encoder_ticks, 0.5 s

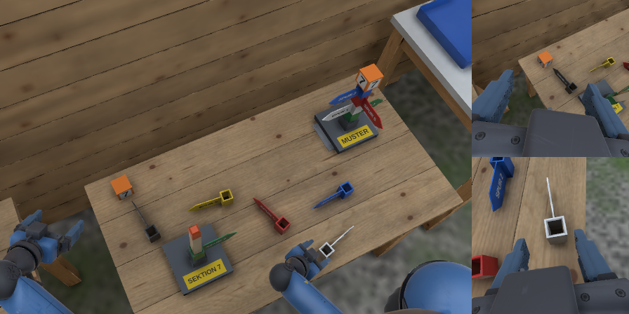R joints -16 -17 93 -48 -83 102, 337 -313 100, 17 -72 -67, -97 -23 0, 62. L joints 25 24 103 45 -97 -47, 622 302 418, 59 -49 -64, -64 -77 0, 94. Torso joints 776. Base. Camera 128 127 1504, 39 -23 -89, -45 -89 4
1865,1853,3106,1496,1109,3213,62,2337,2315,3221,2556,940,1511,94,776,0,0,2048

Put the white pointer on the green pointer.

1875,1857,3074,1491,1134,3228,62,2338,2315,3222,2557,939,1511,94,776,0,0,2048
